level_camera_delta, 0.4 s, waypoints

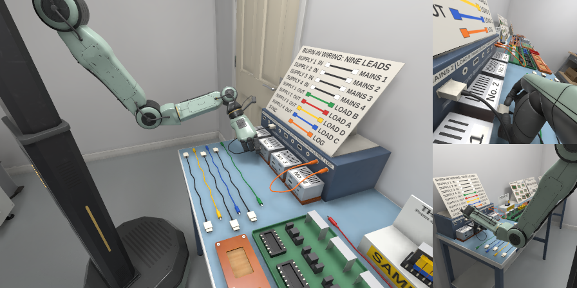R 153 511 761, 34 94 4, 13 -1 -99, 6, tips 18 39 128, 24 75 132, 8 54 76, -13 52 68. Base. Camera 547, -2 53 85, 100 4 0

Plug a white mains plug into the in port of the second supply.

R510500504500500500494t507522489i505476486m500499501r500500500 B500500500
